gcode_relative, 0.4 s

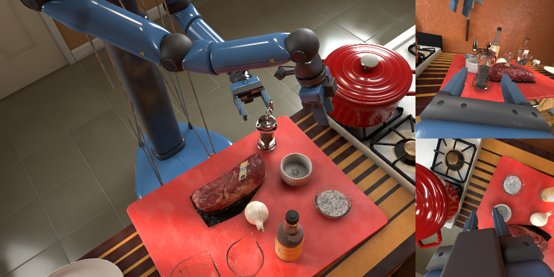R 653 212 242, 29 18 -94, 52 -85 0, 36. L 440 160 94, 95 -31 1, -31 -95 0, 75. Camera 1044 -306 1046, -53 24 -81, 57 81 -12

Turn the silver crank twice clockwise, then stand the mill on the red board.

M2
